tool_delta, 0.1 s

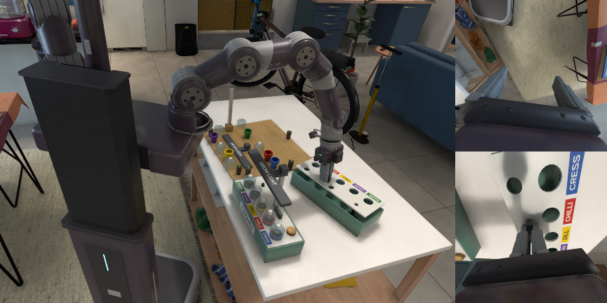R 396 696 845, 10 99 -14, 81 0 58, 10. L -655 508 1198, 0 100 0, -98 0 22, 94. Base. Camera 803, 4 58 81, 100 -6 0

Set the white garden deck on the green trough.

R501500502501500500490 L500500500500500500500
